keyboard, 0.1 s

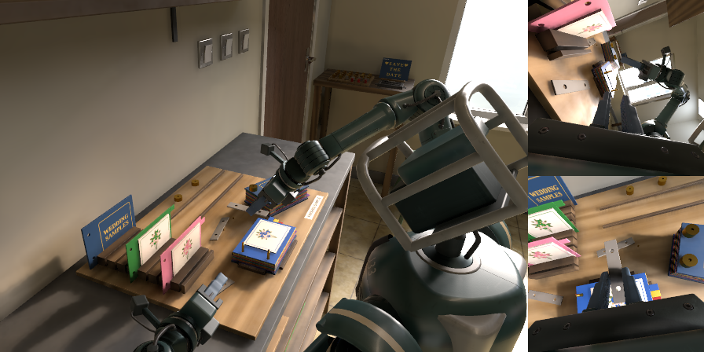R -3 514 809, -58 78 24, 37 0 93, 21. L -69 536 563, 35 8 93, 52 -85 -12, 17. Base. Camera 625, 2 47 88, 100 -4 0

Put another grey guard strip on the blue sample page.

R> d5 r2 s24 x21 L> a7 r1 s6 i2 e1 j4
